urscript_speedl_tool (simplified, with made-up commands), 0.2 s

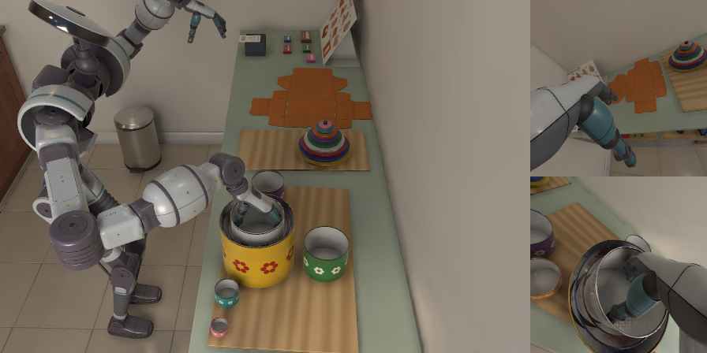R -72 1200 1132, -24 97 -6, 97 24 -2, 105, tips 23 14 156, 30 148 140, 6 129 150. L -269 1003 2047, 0 100 0, -95 0 -33, 119, tips 21 14 152, 30 -130 154, 6 -130 154. Base. Camera 1373, -1 66 75, 100 2 0

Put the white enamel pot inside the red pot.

right: speedl(in_tool([0.010, 0.033, 0.142, 0.00, 0.00, 0.00]), a=5)
right: rq_move(1)
right: set_thumb([-0.001, -0.025, -0.020])
right: set_index([0.000, 0.000, 0.000])
right: set_middle([0.000, 0.000, 0.000])
left: speedl(in_tool([0.000, 0.000, 0.000, 0.00, 0.00, 0.00]), a=5)
left: rq_move(0)
left: set_thumb([0.000, 0.000, 0.000])
left: set_index([0.000, 0.000, 0.000])
left: set_middle([0.000, 0.000, 0.000])
set_base([0.000, 0.000, 0.00])
